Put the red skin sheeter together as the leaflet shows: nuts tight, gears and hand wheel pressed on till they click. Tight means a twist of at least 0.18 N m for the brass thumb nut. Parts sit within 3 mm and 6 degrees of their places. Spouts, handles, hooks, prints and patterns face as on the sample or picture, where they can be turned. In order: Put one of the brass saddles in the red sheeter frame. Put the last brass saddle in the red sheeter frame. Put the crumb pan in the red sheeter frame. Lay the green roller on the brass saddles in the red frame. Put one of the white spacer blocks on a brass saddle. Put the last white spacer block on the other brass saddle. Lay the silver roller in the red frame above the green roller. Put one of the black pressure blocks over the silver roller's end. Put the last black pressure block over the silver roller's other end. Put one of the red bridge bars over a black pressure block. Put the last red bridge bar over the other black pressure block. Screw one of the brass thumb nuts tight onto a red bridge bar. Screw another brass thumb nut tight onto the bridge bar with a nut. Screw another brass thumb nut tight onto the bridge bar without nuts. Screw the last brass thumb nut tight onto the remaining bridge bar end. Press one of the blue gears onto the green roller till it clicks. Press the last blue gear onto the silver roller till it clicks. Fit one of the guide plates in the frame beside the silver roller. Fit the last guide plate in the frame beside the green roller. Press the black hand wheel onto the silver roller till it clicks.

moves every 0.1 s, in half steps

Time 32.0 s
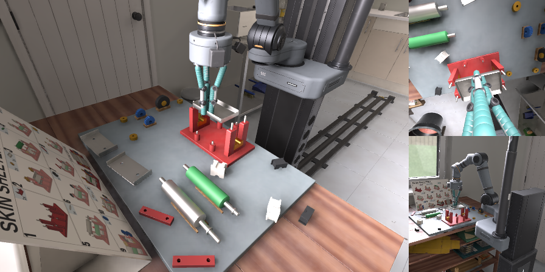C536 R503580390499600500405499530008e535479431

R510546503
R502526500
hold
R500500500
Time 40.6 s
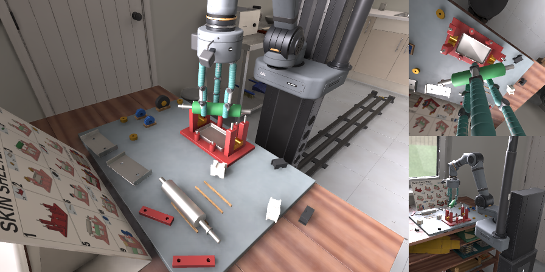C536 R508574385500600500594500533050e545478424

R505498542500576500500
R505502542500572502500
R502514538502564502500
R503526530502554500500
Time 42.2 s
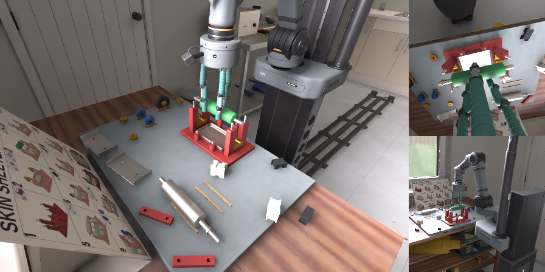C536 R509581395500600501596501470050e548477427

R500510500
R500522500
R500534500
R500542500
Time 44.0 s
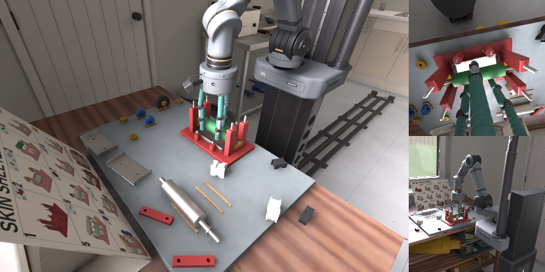C536 R509598395500600501596500470061e541482421

R500494500
R500484500
R500462500
R502440500
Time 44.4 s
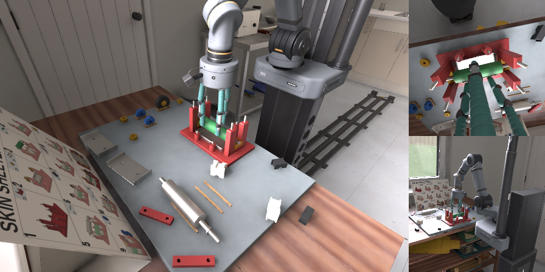C536 R509592395500600500596500470061e543480422

R504426496500498500500
R509424487500496500484
R518432466502492498500
R530446446502488498500
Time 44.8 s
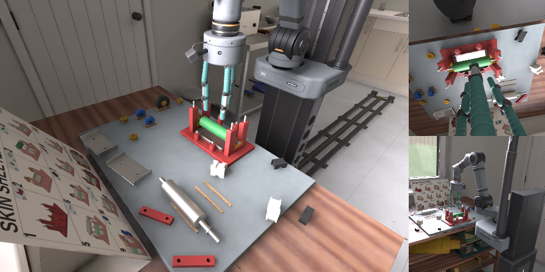C536 R512577390500600501597500475054e550477426

R540468427500484500500
R547488416500482500500
R550500412500480498500
R548510412500480498500
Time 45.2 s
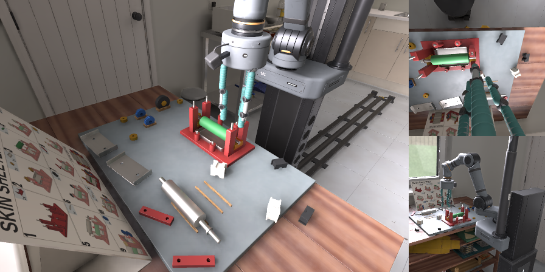C536 R522574372500600501599500488045e554479418

R547522414500480500500
R547534414498480500500
R545544416498482500500
R543550421498482500500
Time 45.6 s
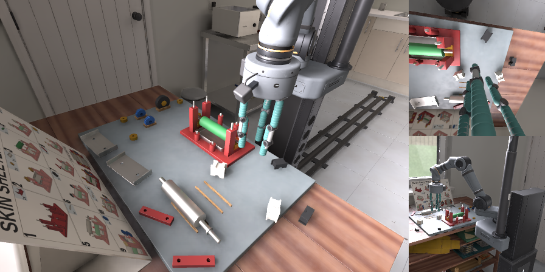C536 R532582354500600502600500502045e556486404

R542552423498482500500
R542552423498482498500
R536548429496484498500
R529540440496488500500
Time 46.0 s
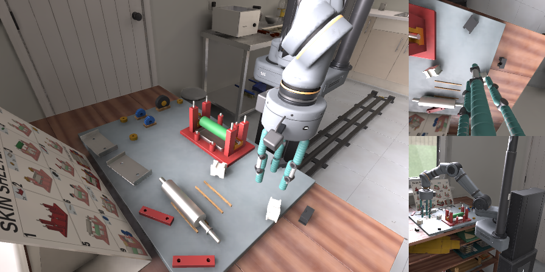C536 R540593339501600502599499515045e558497391

R520524462498492500500
R510512479498496500500
R501504492
hold
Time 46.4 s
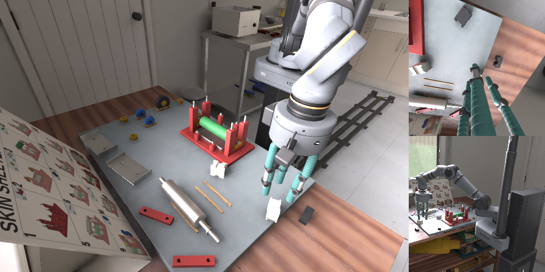C536 R542596335500600501598500518045e559501386

hold
R500506502498500500500
R500512502
R500524502
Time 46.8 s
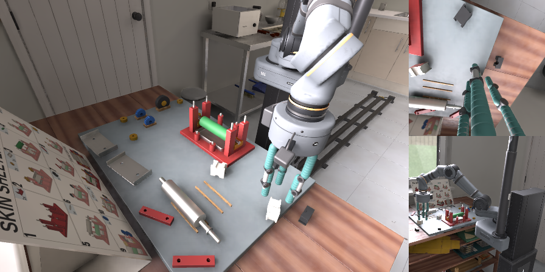C536 R542597335500600500598500518045e560501387

R500534500
R500530498
R500518498498498500472
R500508502
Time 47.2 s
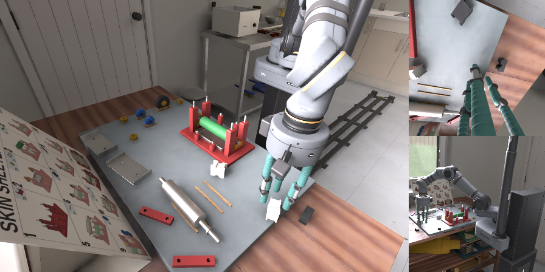C536 R542603335500600500598500518040e559503385

R500502502500500500500
R500502500
R500502498
hold
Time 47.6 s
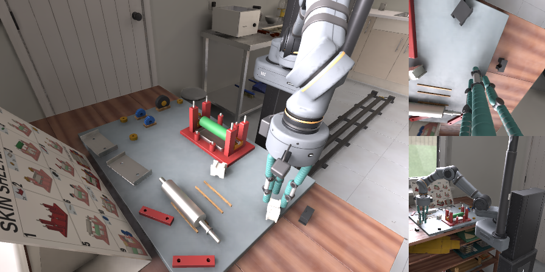C536 R542603335500600500598500518028e559503385

hold
R500494500
R498482504498500500500
R496458515498502500500
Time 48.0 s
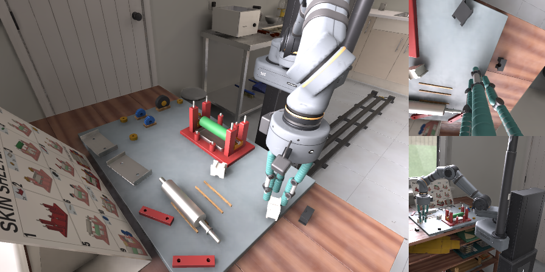C536 R542601335500600499598500518027e559502386

R493438529500508500500
R487428548500514500500
R483428564502518500500
R482430574502520498500
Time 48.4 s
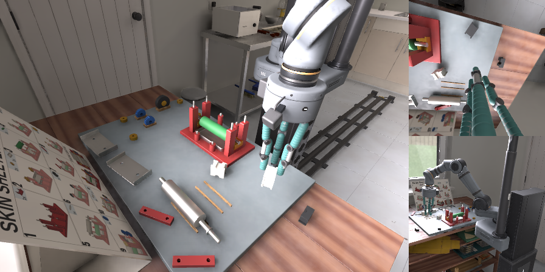C536 R539585346500600498600500507027e560490397

R481434581502520498500
R479438583504520500500
R479442585504522500500
R478456587502524500500
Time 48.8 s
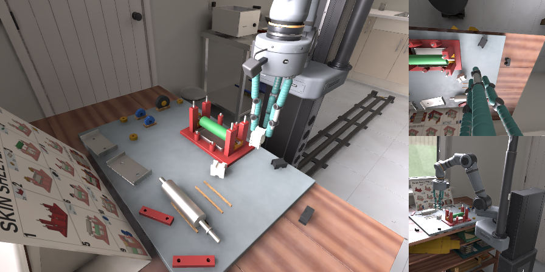C536 R535572364500600498600500491027e561480413

R476472593502526500500
R476486591504524500500
R477500583504522500500
R483518560504516500500
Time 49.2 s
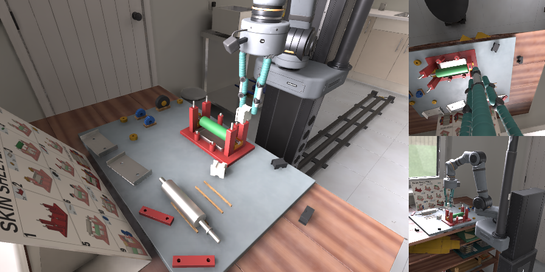C536 R530570383500600498597500474027e563475427

R490530539502510500500
R496530519
R498522504500502500500
R500512500
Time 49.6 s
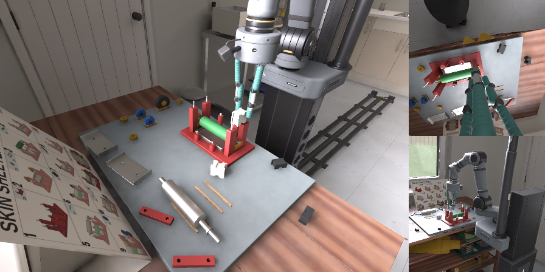C536 R529575386500600499596500471027e563475428

hold
hold
hold
hold
R500502498500502500500
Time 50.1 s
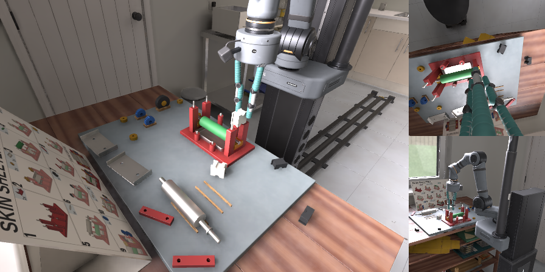C536 R529576386500600499596500471027e563475428

R502504498
R502504500500502500500
hold
R500504500
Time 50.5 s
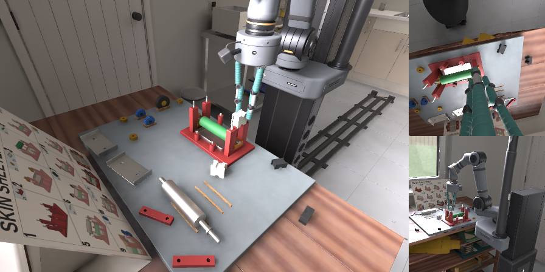C536 R530576386500600499595500470027e563475428

R500506500
R500508500
R500508500
R500508500
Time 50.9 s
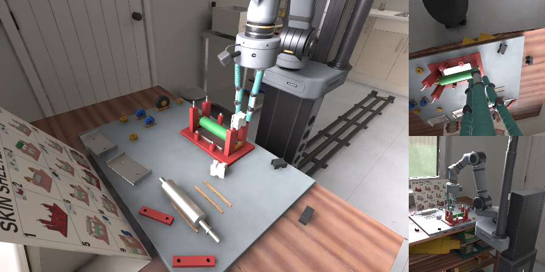C536 R530578386500600499595500470027e562475427

R500506500
hold
hold
hold
R500504500
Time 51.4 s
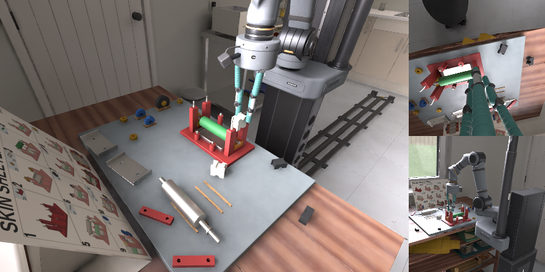C536 R530579386500600499595500470027e562475427

R500512500
R500526500
R498538500
R500544500
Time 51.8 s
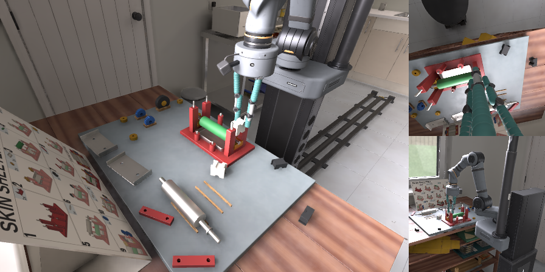C536 R530584386500600499595500470027e560476424

R500542498
R500530500
R500516500
R500506500
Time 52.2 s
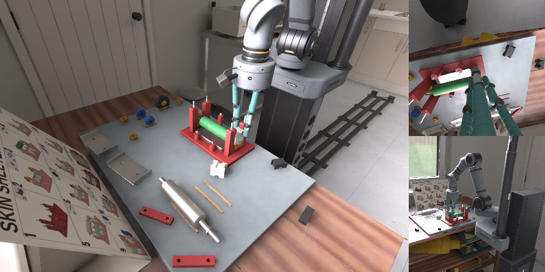C536 R530591386500600499595500470027e558478421

hold
hold
R500500500500500500510
hold
hold
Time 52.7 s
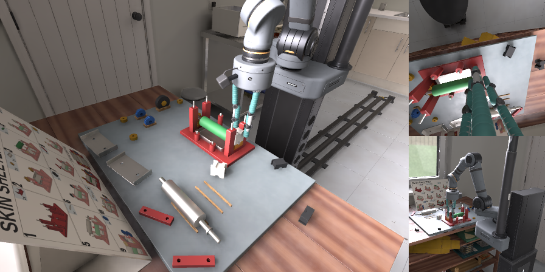C536 R530591386500600499595500470034e558478421

hold
hold
hold
R500492500
R500482500
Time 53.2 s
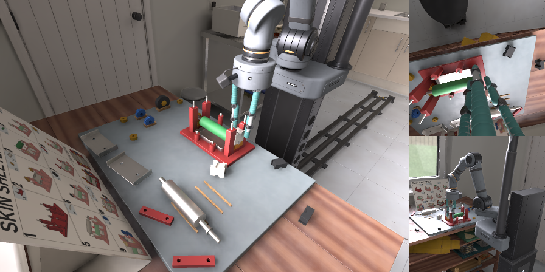C536 R530590386500600499595500470038e558477421

R500460500
R500442500500498500500
R498434496500490500500
R491440491502478500507
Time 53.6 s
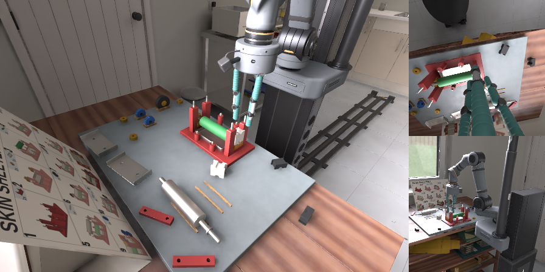C536 R529579386500600499596500473038e562475426

R480462480502454500500
R468482469502430500500
R462494464502416500500
R460500462500408500500
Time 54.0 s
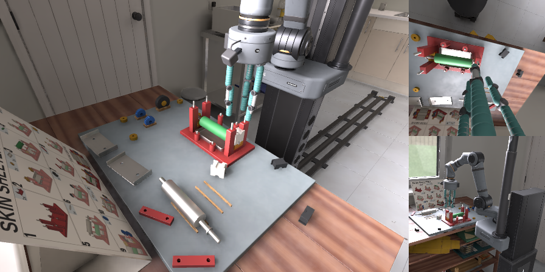C536 R523574380500600500598500519045e556476424

R459502460500404500500
R459504460500404500500
R459516460498404500500
R459530460498404500500
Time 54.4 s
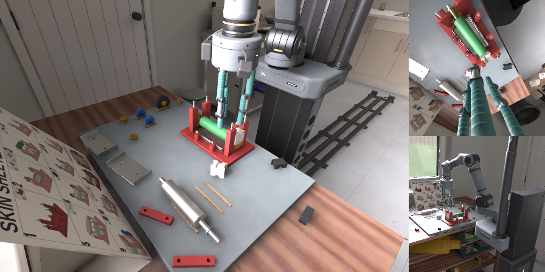C536 R514575371500600501561499580045e546481417

R459552460500406500500
R459570460500410500500
R466574468498424500500
R475566477498442500500
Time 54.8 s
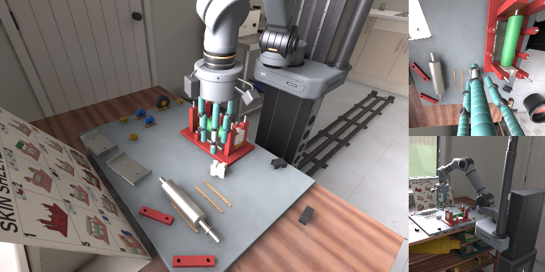C536 R506589363501600502499498600045e536490407

R487546487498466500500
R495524493498486500500
R498508498498496500500
hold
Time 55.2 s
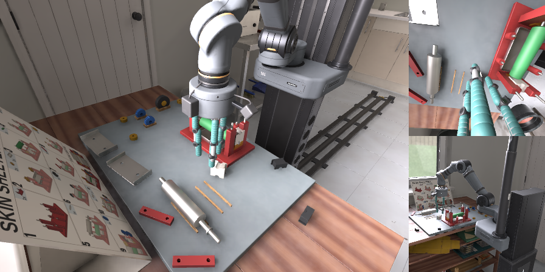C536 R504595362501600501483499598045e533494404

hold
R500500500
R500502500
R500506500
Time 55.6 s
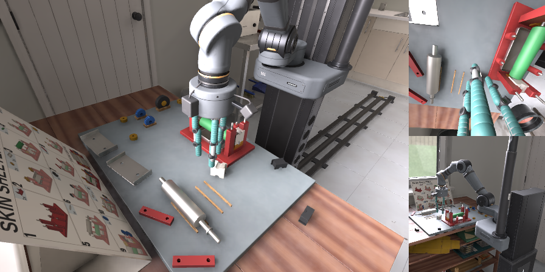C536 R504596362501600501483499599045e533494404

R500514500498500500500
R500526500
R500534500
R500530498
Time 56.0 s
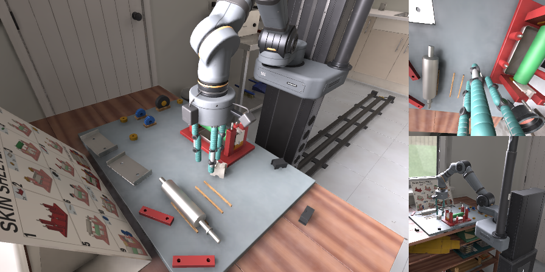C536 R504602362501600500483500599045e532495403

R500520500500500502472
hold
R502502500
hold
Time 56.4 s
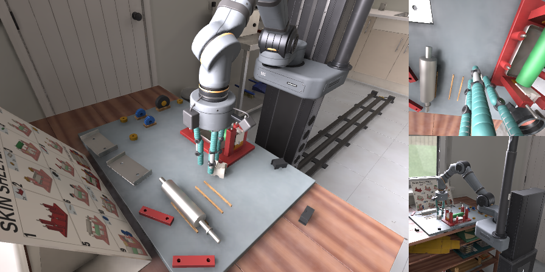C536 R504603362500600500483500599029e532496402

R500502500
hold
hold
hold
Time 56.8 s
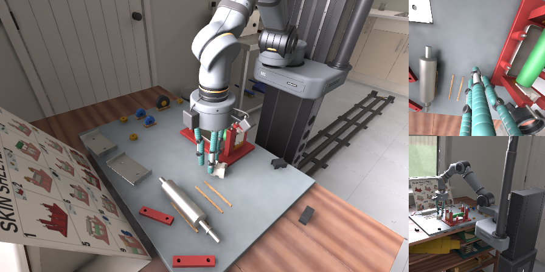C536 R504603362500600500483500599028e532496402

hold
R500492500
R500480502
R497456512500490500500
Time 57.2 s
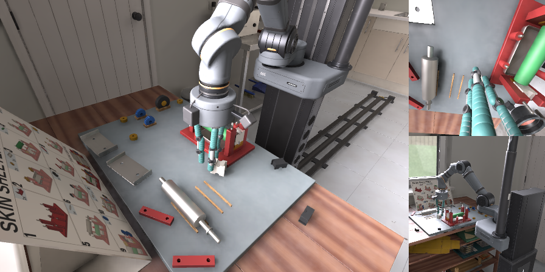C536 R504600362500600500482500598027e532495403

R493434529500478500500
R486424552500464500500
R482424570500452498500
R479428581502444498500
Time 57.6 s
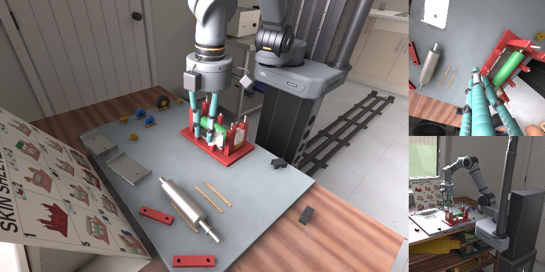C536 R501584374500600499454501589027e534486415

R477432585502442500500
R478436587502438500500
R476444589504436500500
R476464591504436498500
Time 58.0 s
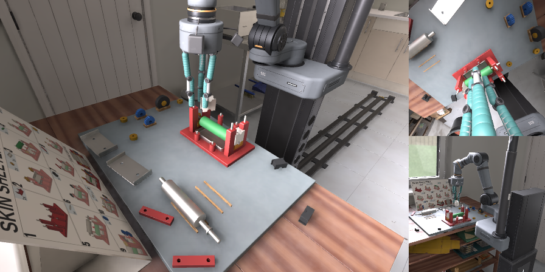C536 R496571393499600499419500558027e534478433

R478486587502438498500
R481508567502452500500
R489526542502470500500
R496532519502486500500
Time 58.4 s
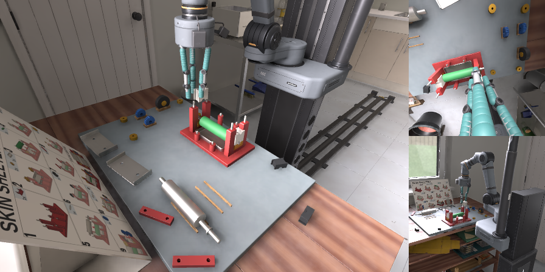C536 R493574406500600500405500530027e533476443

R498526504
R500512500
hold
R500500500
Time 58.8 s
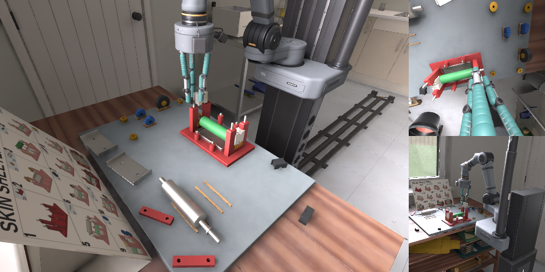C536 R493576406500600500405500530027e532477442

hold
hold
R500504500
R498508500
R498508500
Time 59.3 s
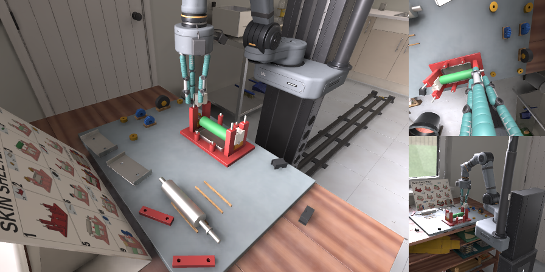C536 R492577406500600500405500530027e531477442

R500508500
R500510502
R502508502
R500506500
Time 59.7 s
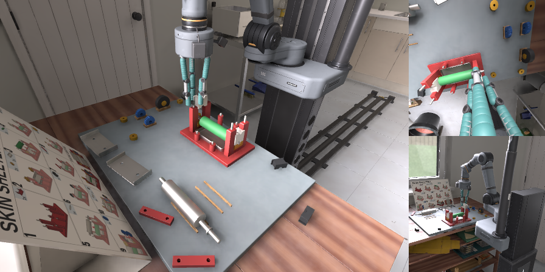C536 R493579406500600500405500530027e531477441

hold
hold
hold
R500504500
R500512500
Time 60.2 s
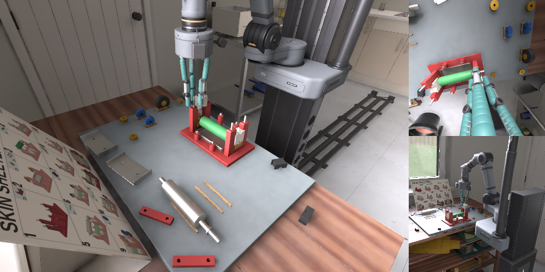C536 R493580406500600500405500530027e531477441

R500526500
R500538500
R500544500
R500542500
